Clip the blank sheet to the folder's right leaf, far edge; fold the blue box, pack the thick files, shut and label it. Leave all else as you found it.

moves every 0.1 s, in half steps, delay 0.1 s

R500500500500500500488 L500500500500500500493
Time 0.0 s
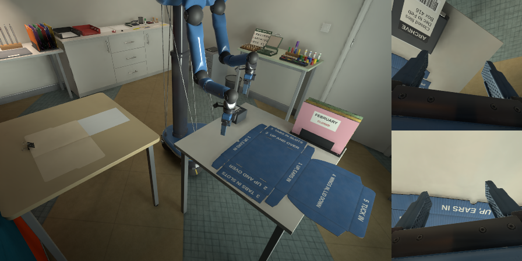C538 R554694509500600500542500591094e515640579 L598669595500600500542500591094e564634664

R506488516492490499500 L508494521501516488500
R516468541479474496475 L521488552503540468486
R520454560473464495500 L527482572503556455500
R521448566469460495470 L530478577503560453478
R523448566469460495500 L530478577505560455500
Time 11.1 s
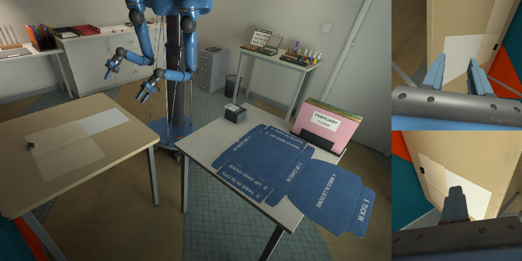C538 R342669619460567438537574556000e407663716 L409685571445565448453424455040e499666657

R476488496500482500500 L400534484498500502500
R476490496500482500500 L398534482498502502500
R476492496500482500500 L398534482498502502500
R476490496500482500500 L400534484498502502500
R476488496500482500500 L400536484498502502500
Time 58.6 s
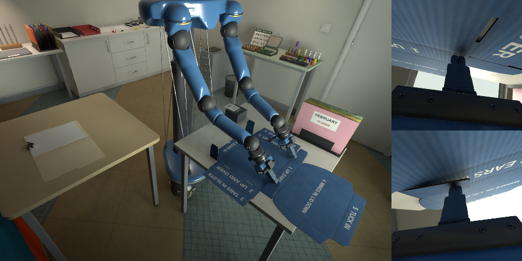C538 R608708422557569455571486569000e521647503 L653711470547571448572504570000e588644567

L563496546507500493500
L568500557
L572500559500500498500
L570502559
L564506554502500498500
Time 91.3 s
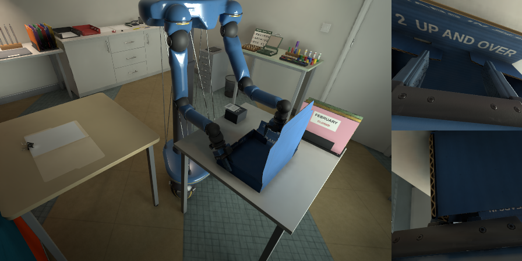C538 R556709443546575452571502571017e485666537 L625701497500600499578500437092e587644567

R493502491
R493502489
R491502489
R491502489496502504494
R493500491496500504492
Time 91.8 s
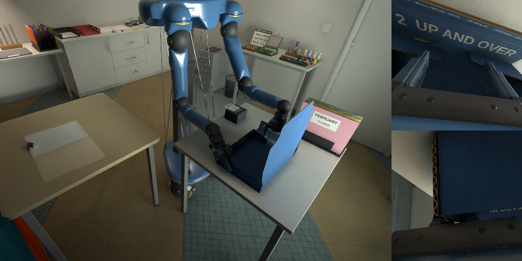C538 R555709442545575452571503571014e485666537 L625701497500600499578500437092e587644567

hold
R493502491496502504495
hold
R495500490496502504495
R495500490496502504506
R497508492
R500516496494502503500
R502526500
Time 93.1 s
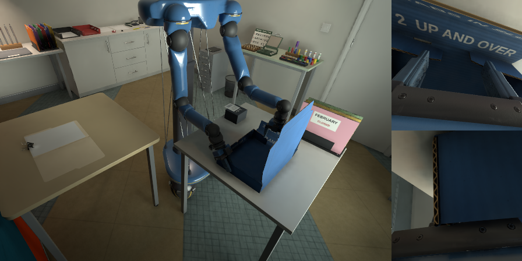C538 R555710442545575451571504570015e485666537 L625701497500600499578499437092e587644566

hold
R504540502 L498490502
R506534501 L498460500502496502500
R506528501 L502442498498482502497
R506526501 L503446506494464503489
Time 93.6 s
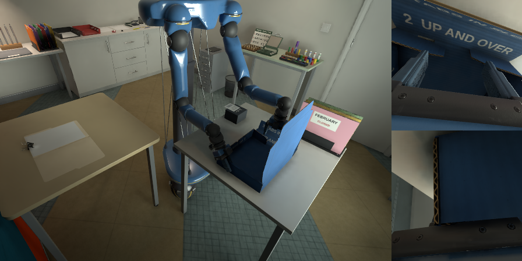C538 R555711442544576452570504571014e486666537 L625697497499600500579500438094e587644567

R506524501 L502460518490442505500
L503470528489424509486
L507476531487414509500
L509478533487408509491
L507478533487408509500
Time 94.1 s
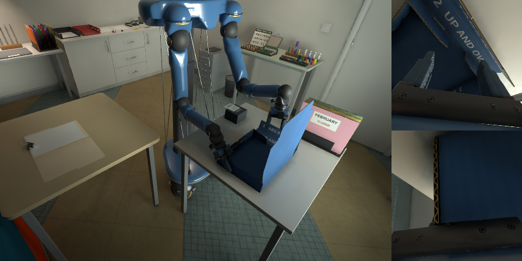C538 R556711443544576452570504571014e486666537 L626684505498599487600502502068e586650574

L509478533487412509491
L518484538487424511500
L531492543489438513489
L547502551491462515500
L560514556493484515494
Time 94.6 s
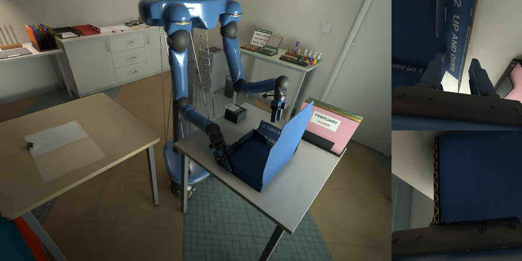C538 R556711443544576452570504571014e486666537 L630679517501597474573516566046e584656586

L555534551490496517500
L542554538486500518500
L522570518486500518500
L502578498486500516500
L484574480489500511500
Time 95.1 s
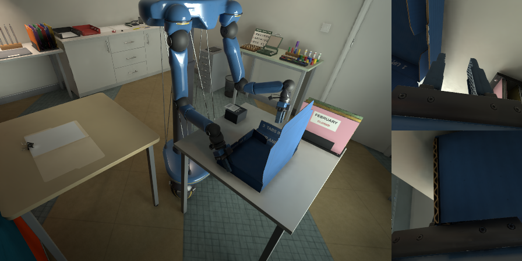C538 R556711443544576452570504571014e485666537 L641692527487592463566536565040e588658595

L470562467493500509500
L464532459495500507500
L461502456494500505496
L459488454494500505500
L457488452495500507491
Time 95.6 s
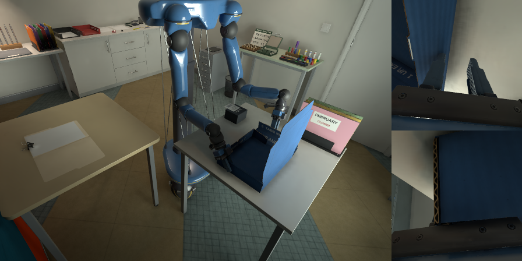C538 R556711443544576452570504571014e486666537 L632700518480588456563546562039e585659596

L455492450495500507500
L455498450495500507485
L457510454
L464520461502500500500
L479520476504500498500
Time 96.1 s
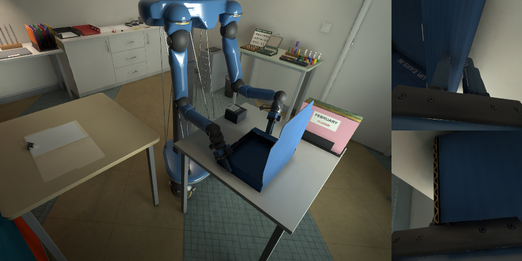C538 R556711443544576452570504571014e486666537 L620697506476584452561552560025e582659593

L493516491
hold
hold
L500522498513498489500
L500532498522498476504
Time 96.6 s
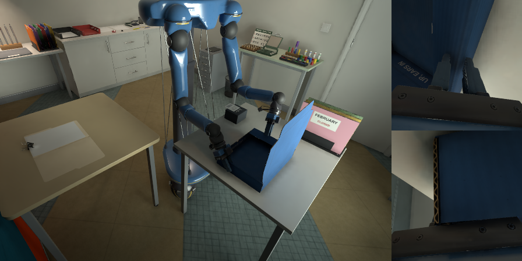C538 R556711443544576452570504571014e486666537 L618699504478585453562550561025e581660592

L498534496521496468500
L498530498519496466508
L498528496514496464500
L500526496508496463504
L502520498506496461500
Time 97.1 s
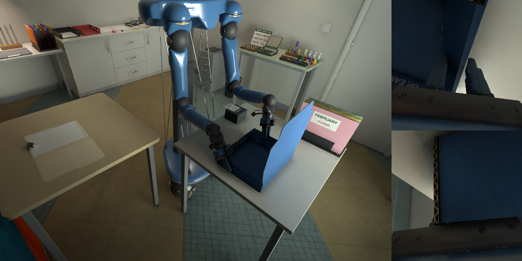C538 R556711443544576452570504571014e486666537 L617704504507594466570520569038e575661591

L502520498504496461500
L502518498500498462500
L504518502496500462500
L506518503492500465500
L509516505489502467492
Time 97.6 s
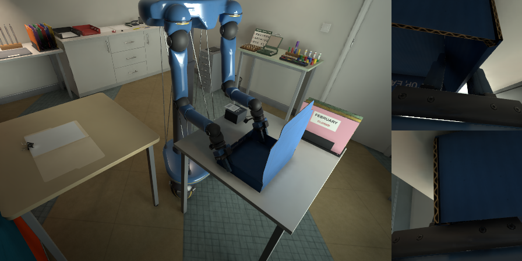C538 R556711443544576452570504571014e486666537 L617707504540584465571496570038e566664598

L511512507490502479500
L511510509493500491500
L509514505496500496493
L506522501
L504526500500498500497
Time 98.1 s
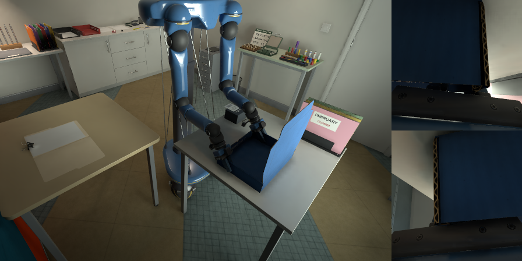C538 R556711443544576452570504571014e486666537 L618709505550575457571492570027e563665605

L504530500
L502536500500500500490
L502538500498502500504
L502526498498502500500
L504510500500500500500
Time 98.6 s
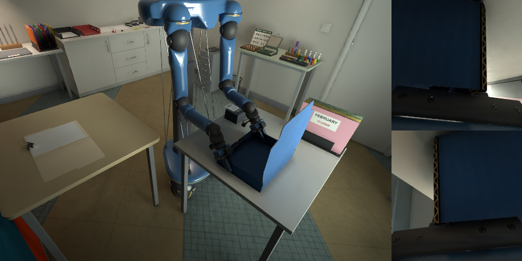C538 R556711443544576452570504571014e486666536 L618710505549575456571495570024e563665605

L506498499500500498500
L508492501500500496492
L508494501
L508498499
hold
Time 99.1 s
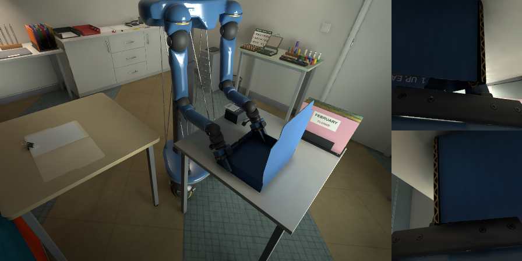C538 R556711443544576452570504571014e485666537 L618709505548576456571495570031e563666606

hold
L506500499500498498492
hold
L504500498500500500493
hold
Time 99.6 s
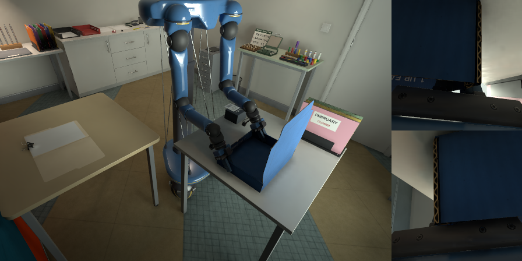C538 R556711443544576452570504571014e486666537 L619709506549576456571496571015e563665606

L502500496502500498494
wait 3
L504502498
L506502499
L508502501
L508502503
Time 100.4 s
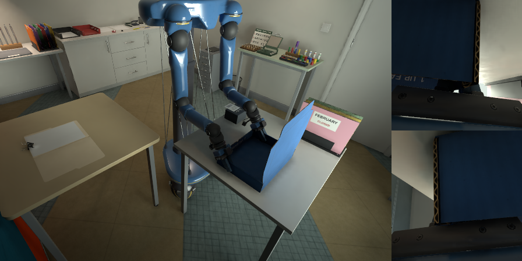C538 R556711443544576452570504571014e486666537 L619709506548576455571497570013e563665606

L508502503
hold
hold
L504512502502500496506
L504520500
L502528500
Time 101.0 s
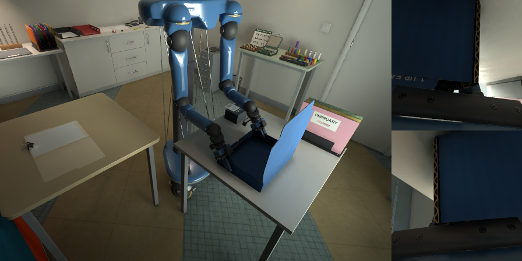C538 R556711443544576452570504571014e486666537 L619709506548575455571497570013e563665607

L502538498502498496500
R502524498 L502546498
L500550498504500498506
hold
hold
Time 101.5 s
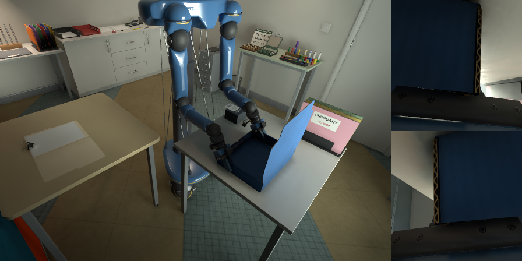C538 R556711443544576452570504571014e486666536 L619710506549575455571497571015e563665606

L502544498
hold
R502522498494502499510 L502542498501500494510
R504520498 L502534498501500494503
R504516498496502496520 L502522496497498492510
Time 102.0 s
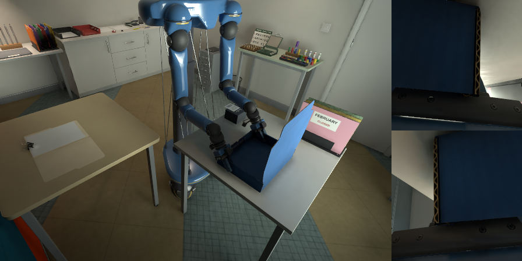C538 R556711443544576452570504571014e486666536 L619711506547577456572496570024e563665606

R504512498 L502512496
R506508495494500499500 L502504496497496494500
R506496495500500502500 L501492494500496500500
R506480495509502505500 L503478492505496506500
R509468491515502509500 L507466493509498513500
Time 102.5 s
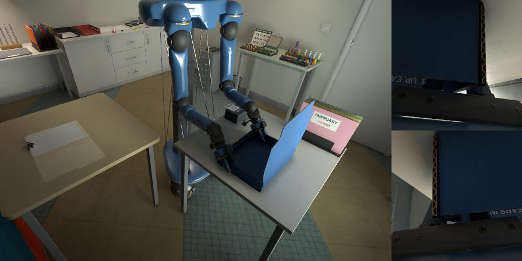C538 R556709443543578454570503571034e486666536 L619709505546578457571497570035e563666605

R509462493520502514500 L508462495514498521500
R507460493522502516500 L507462493516498522500
R507464493522500518496 L507464493518500522496
R507466491522500520500 L507468493520500522500
R505468491520500522486 L507470493520500520486
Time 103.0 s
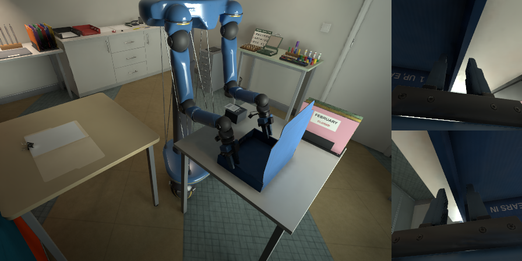C538 R559699441530590470571500571034e495663524 L621699503529591470571500571035e570662593

R504480496512500519500 L505480493517500510500
R504492500503500514488 L504492496514500503476
R504498500499500512500 L500498498514500501500
R504498500499500512490 L500496498512500501490
R504498498501500512500 L502498496512498501500
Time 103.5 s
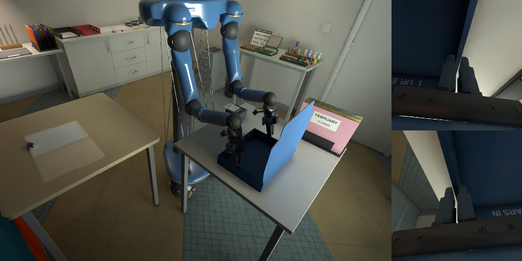C538 R560695440517596477571505571010e503659515 L622695502523596484571495571011e576657582

R504502498501502512500 L502502496512498499500
R502514500499502508500 L500516498508500499500
R500528502 L500528500
R498532500 L500530502
R500536500 L498534502
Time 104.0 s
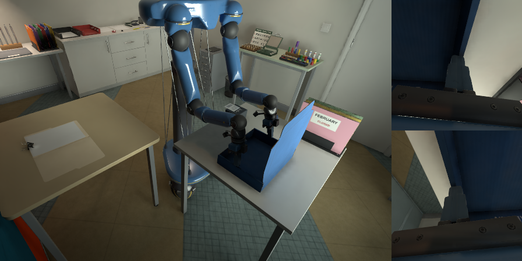C538 R561697439509597476571511570000e506657513 L622697501523597491570489570000e577654578

R500548500 L498544500
R498556500 L500554502
R498558500 L500554502
hold
hold
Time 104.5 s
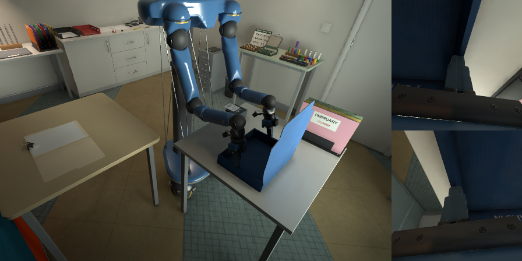C538 R561697440510596474571512570000e506657513 L622697501525596490570490571000e577654577

R495528494514498497510 L505526506499500510510
R491500491519498492520 L509496509493500515520
R489470489517500488500 L511468513489500515500
R489446489511500487500 L509444511487500513500
R492454499505500491500 L501454510
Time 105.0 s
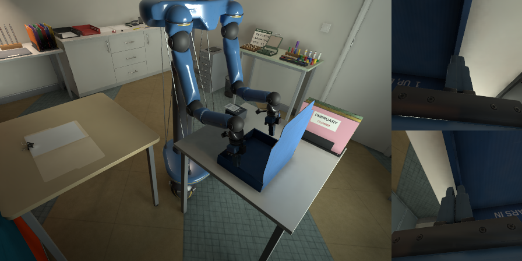C538 R560694437516598485571499571013e505657510 L624693502515598484571501571002e578656580

R494482503
L500500500498500500500
hold
hold
L500500500
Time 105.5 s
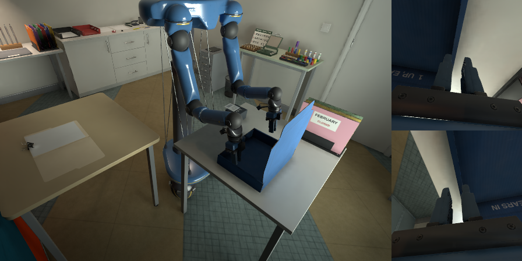C538 R559690437518597486571497571020e505656509 L624689503513597481571504571020e579656581

hold
hold
hold
hold
hold
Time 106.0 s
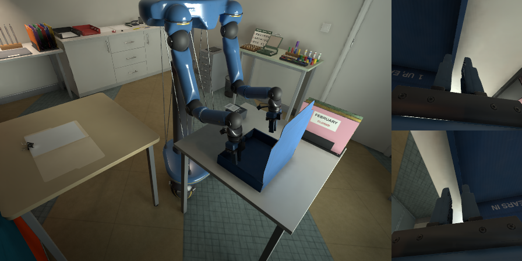C538 R559690437518597486571497571020e505656508 L624689503513597481571504571020e579656581

R500498502 L498500500
R498496504 L496500502
hold
hold
hold
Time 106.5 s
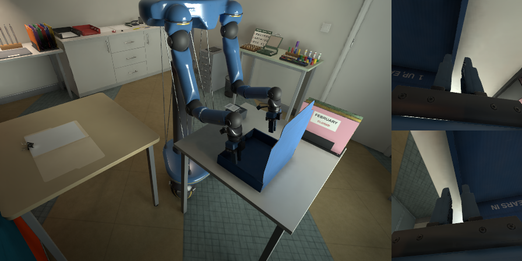C538 R559689438518597486571497571020e505656509 L624689503513597481571504571020e579656581

R500498500 L500496500
R500488500e500486500 L500486500e500486498
R500472500e500470500 L500470500e500468498
R500456502e500458500 L500458500e500458498
R500448502e502456498 L498450502e502456498
R500448500e502456498 L498448500e502456498
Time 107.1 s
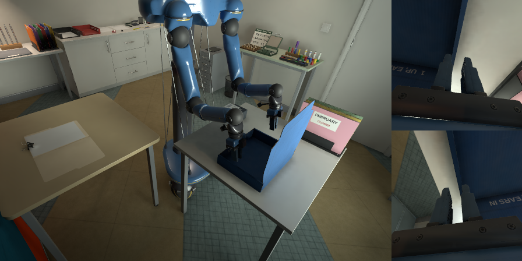C538 R559683438518597486571497571020e505650509 L624683503513597482571504571020e579650581

R500456500e500458498 L500456500e502458498
R500460500e500460500 L500460500e500458498
R500462500e500460500 L500460500e500460500
R500466500e498462502 L500466500e500460500
R500480500e498468502 L500480502e498468502
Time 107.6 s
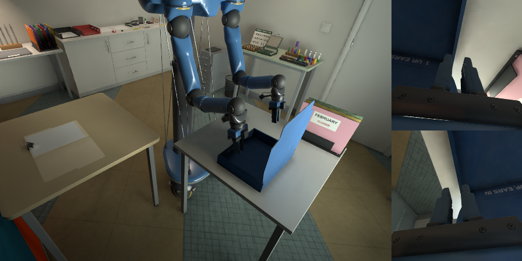C538 R559670438518597486571497571020e505639508 L624670503513597482571504571020e579638581

hold
L500500500
hold
R500498500
hold
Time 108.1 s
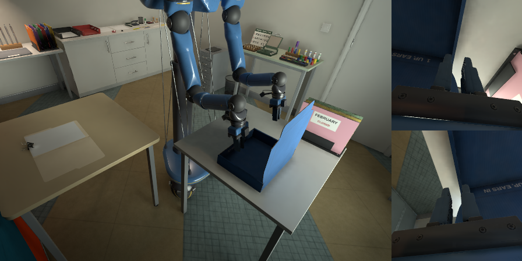C538 R559668438518597486571497571020e505635509 L624668503513597481571504571020e579634581

R485516487502500498527 L523484512495500494510
R462550462505500493500 L570456533486500483500
R451560451505502489540 L603444542484500478514
R454540459503502490540 L612450533486500479500
R465514471501500492533 L614460516488500485500
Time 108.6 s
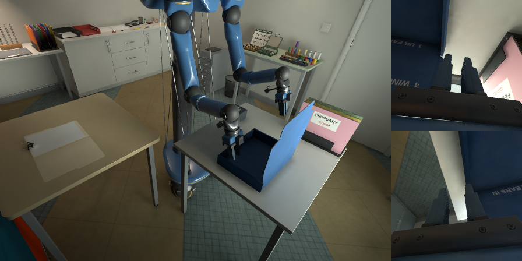C538 R552677431523597489571491570037e501635506 L637660509523594474571502570022e581635585

R474488485499500492500 L615470502493500491500
R481474494497502492511 L616476494495500494500
R481470496497502494500 L618478494495500494500
R481470496499500494507 L616478494495500492500
R479470494499500494500 L614476494495500492500
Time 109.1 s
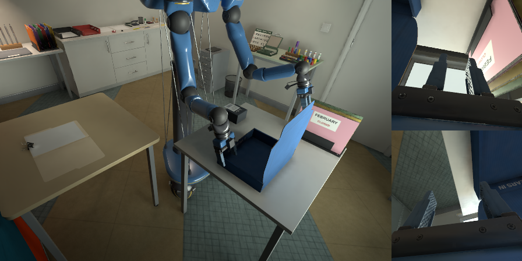C538 R545674427530595488570486570076e497635506 L670652510531589467571501570034e597627581

R479470494499500492506 L614476492495500494500
R481470496499500492500 L614478492495500494500
R488478497 L588482495
R494490499 L540490500
hold
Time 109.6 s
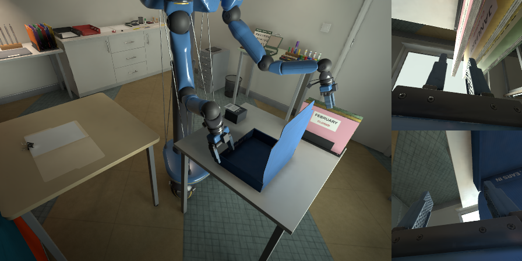C538 R540667425535593488569483570089e494635505 L700646508535586464572500570034e616610576

R498498500
L496500498500500498500
L498500498
hold
hold
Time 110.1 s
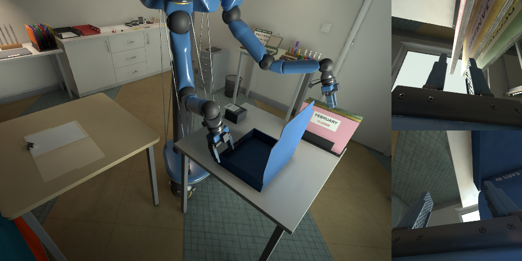C538 R539666425535593488569483570089e494635505 L700646508536586464572500570034e616610576

hold
L500498500
hold
R500498502
hold
hold
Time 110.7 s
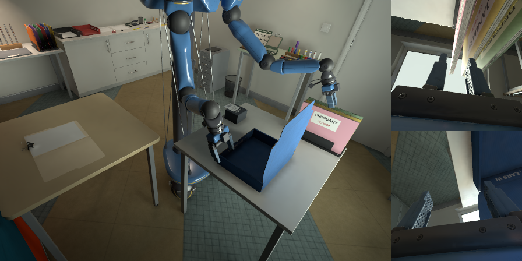C538 R539666425535593488569483570089e494635505 L701646508536586464572500570034e616610576

L502520498
L505542493
L507548491
L507542491
L507538493
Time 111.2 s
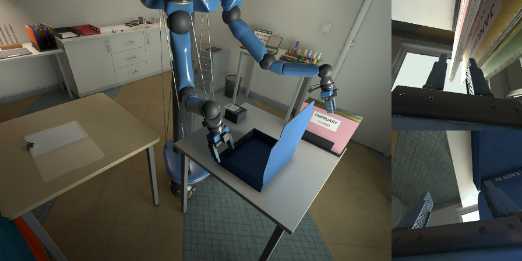C538 R540666425535593488569483570089e494635505 L702655507536586464572500570034e617609576

L507532493
L504518496
hold
hold
L500500502500500500466
L500500502
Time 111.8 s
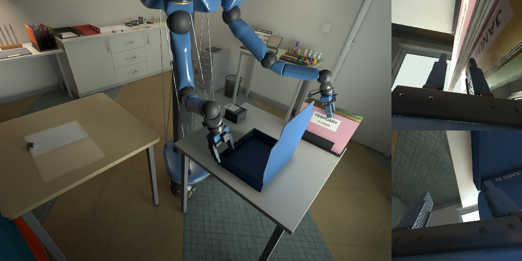C538 R539666425535593488569483570089e494635505 L703660506536586464572500570034e618607575

hold
hold
hold
hold
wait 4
L500456500
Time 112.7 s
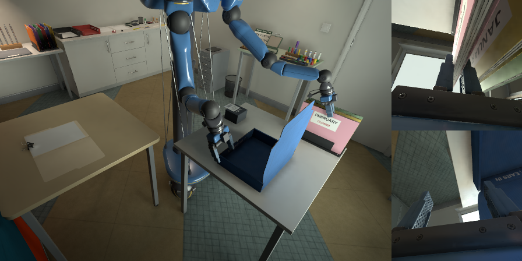C538 R540666425535593488569483570089e494635505 L703660506536586464572500570016e618607575

L498414500
L490398503
L473410511498504498500
L448432519498510496500
L426454528498514496500
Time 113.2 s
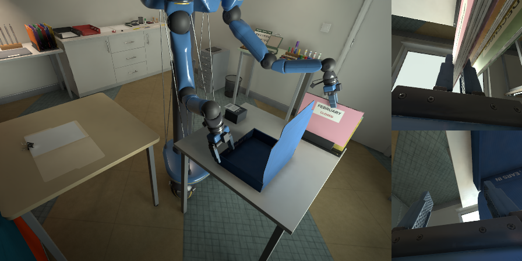C538 R540666425535593488569483570089e494635505 L701643507535586464572500569016e617609575

L403476536500516496500
L390488541500520496500
L382496546500522496500
L380496546500522496500
L380494544500520496500
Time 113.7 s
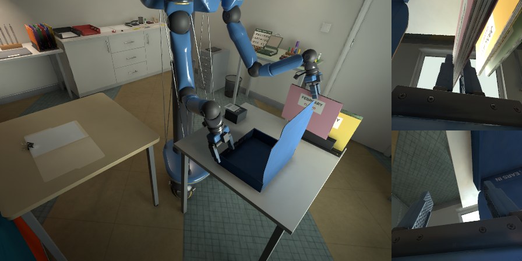C538 R540666425535593488569483570089e494635505 L674638517531585458583497556016e601627585

L384494542500522496500
L388496528500526496500
L396498505500528496500
L407496473499534494500
L416496446499540492500
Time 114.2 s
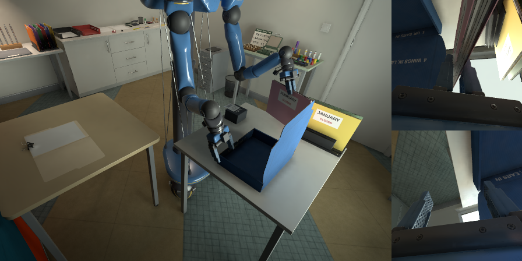C538 R540666425535593488569483570089e494635505 L643638525524584451593494536016e583638596

L424496423497544492500
L431498411499546492500
L436498406499546492500
L438496402499546492500
L439496400499546492500
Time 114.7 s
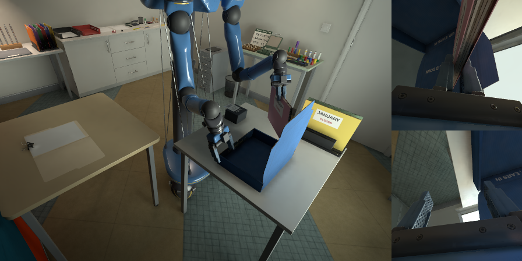C538 R540666425535593488570483570089e494635505 L624638507510583445599488499016e580637589

L443494397499546492500
L447496397499546490500
L447496395499546490500
L449496395499546492500
L453498398499544492500
